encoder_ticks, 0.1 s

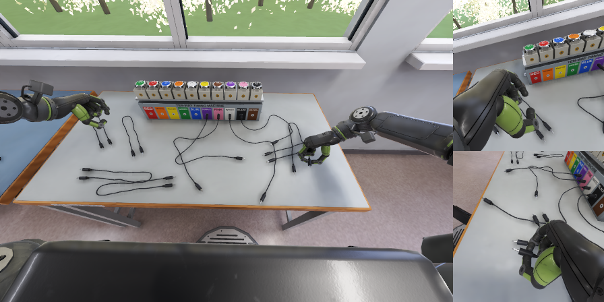R joints 87 63 -113 81 138 -68 -65, 395 -311 43, -42 9 -90, 30 95 -5, 2, tips 19 34 106, 19 56 108, 7 45 62, -10 42 56, -22 42 51. L joints 53 94 -56 107 95 -39 30, 466 413 192, 14 -40 -90, -98 -18 -8, 13, tips 17 -27 106, 17 -66 108, 6 -44 74, -10 -40 66, -21 -39 60. Torso joints 450. Base. Head 1 56. Camera 94 2 558, 56 1 -83, 2 -100 0
3043,2767,758,2975,3618,1270,1314,2,19,34,106,19,56,108,7,45,62,-10,42,56,-22,42,51,2656,3115,1410,3264,3132,1600,2384,13,17,-27,106,17,-66,108,6,-44,74,-10,-40,66,-21,-39,60,450,0,0,2048,2062,2680

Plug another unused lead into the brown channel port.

3060,2780,751,3014,3602,1346,1426,0,18,39,102,20,47,104,7,45,63,-10,42,56,-22,42,51,2656,3115,1409,3264,3132,1602,2384,13,17,-28,106,17,-67,107,6,-44,74,-10,-40,66,-21,-38,59,451,0,0,2048,2062,2680
